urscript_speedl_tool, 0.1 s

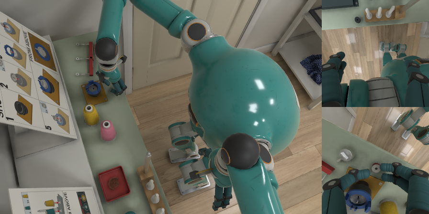R -102 969 565, 1 100 0, 79 -1 -61, 19, tips 0 -19 128, 12 16 130, -12 19 129. L 205 755 174, 0 100 0, -26 0 97, 126, tips 0 75 145, 12 -74 147, -12 -74 147. Base. Camera 989, 8 89 45, 100 -9 0

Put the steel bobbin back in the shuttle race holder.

speedl(in_tool([0.006, 0.008, 0.036, 0.00, 0.00, 0.00]), a=5) # right
rq_move(211) # right
set_thumb([0.000, 0.000, 0.000]) # right
set_index([0.000, 0.000, 0.000]) # right
set_middle([0.000, 0.000, 0.000]) # right
speedl(in_tool([0.000, 0.000, 0.000, 0.00, 0.00, 0.00]), a=5) # left
rq_move(0) # left
set_thumb([0.000, 0.000, 0.000]) # left
set_index([0.000, 0.000, 0.000]) # left
set_middle([0.000, 0.000, 0.000]) # left
set_base([0.000, 0.000, 0.00])
